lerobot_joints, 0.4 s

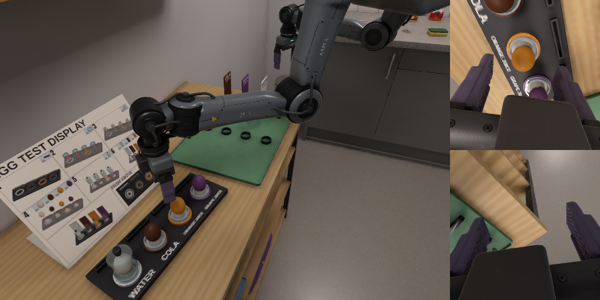R joints 17 -3 -11 80 -1 -97 12, 523 -148 152, 0 0 -100, 0 -100 0, 94. L joints 1 4 74 97 2 -100 8, 152 648 154, 0 2 -100, 99 -12 0, 72. Torso joints 667. Base. Camera -367 797 680, 65 -43 -63, -58 -81 -4
{"right_j1.pos": 17.0, "right_j2.pos": -3.4, "right_j3.pos": -10.8, "right_j4.pos": 80.1, "right_j5.pos": -1.0, "right_j6.pos": -97.4, "right_j7.pos": 12.3, "right_grip.pos": 100, "left_j1.pos": 0.6, "left_j2.pos": 3.7, "left_j3.pos": 73.6, "left_j4.pos": 97.3, "left_j5.pos": 1.9, "left_j6.pos": -100.0, "left_j7.pos": 7.6, "left_grip.pos": 77, "t1.pos": 667.1, "forward.pos": 0.0, "left.pos": 0.0, "turn_left.pos": 0.0}

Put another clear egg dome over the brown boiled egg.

{"right_j1.pos": 16.9, "right_j2.pos": -3.5, "right_j3.pos": -10.8, "right_j4.pos": 80.1, "right_j5.pos": -1.0, "right_j6.pos": -97.4, "right_j7.pos": 12.3, "right_grip.pos": 100, "left_j1.pos": -3.2, "left_j2.pos": -7.4, "left_j3.pos": 64.0, "left_j4.pos": 108.7, "left_j5.pos": -3.1, "left_j6.pos": -99.8, "left_j7.pos": 13.4, "left_grip.pos": 77, "t1.pos": 667.1, "forward.pos": -0.2, "left.pos": 0.1, "turn_left.pos": 0.0}
